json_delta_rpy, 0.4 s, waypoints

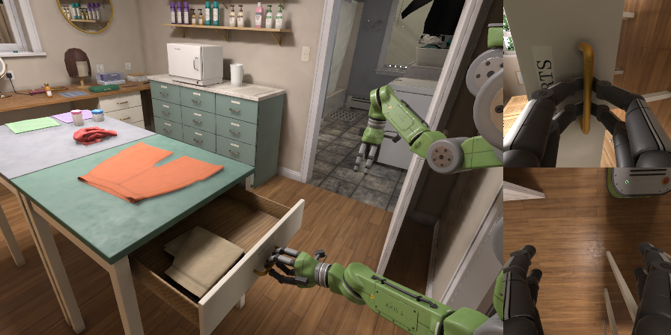R 355 -394 209, 0 0 -100, 0 100 0, 126, tips 18 -74 147, 18 74 147, -18 74 147, -18 -74 147. L 464 122 40, 95 1 -31, -31 0 -95, 0, tips 18 6 145, 18 -4 144, -18 -3 144, -18 3 145. Base. Camera 193 666 653, 49 -75 -45, -82 -57 5

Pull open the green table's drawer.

{"right": {"position": {"x": -0.7, "y": -0.1, "z": 0.4}, "rotation": {"roll": 0.0, "pitch": -0.1, "yaw": 0.0}}, "left": {"position": {"x": -16.7, "y": 0.4, "z": 1.5}, "rotation": {"roll": 0.1, "pitch": 0.0, "yaw": 0.1}, "thumb": {"thumb_x": 0.1, "thumb_y": -28.0, "thumb_z": -18.6}, "index": {"index_x": 0.0, "index_y": 35.5, "index_z": -27.8}, "middle": {"middle_x": 0.0, "middle_y": 34.7, "middle_z": -27.8}, "ring": {"ring_x": 0.0, "ring_y": -35.6, "ring_z": -28.3}}, "base": {"forward": 0.2, "left": 0.0, "turn_left": 0.0}}
